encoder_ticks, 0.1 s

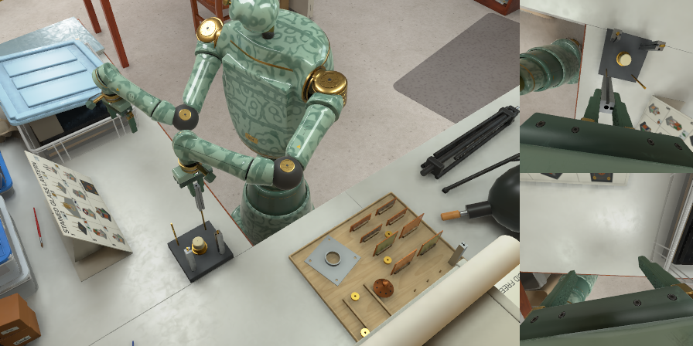R joints 63 -22 59 110 47 155 39, 408 -398 1041, 0 0 -100, 0 -100 0, 110. L joints 84 18 -80 92 -141 120 105, 465 45 1050, 0 0 -100, 96 -27 0, 20. Torso joints 399. Base. Camera 958 755 2142, -48 -42 -77, -64 77 -2
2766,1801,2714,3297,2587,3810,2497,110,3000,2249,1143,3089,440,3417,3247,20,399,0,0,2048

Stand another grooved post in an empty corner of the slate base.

2766,1801,2714,3296,2587,3810,2497,110,2986,2248,1140,3085,433,3405,3249,0,399,0,0,2048
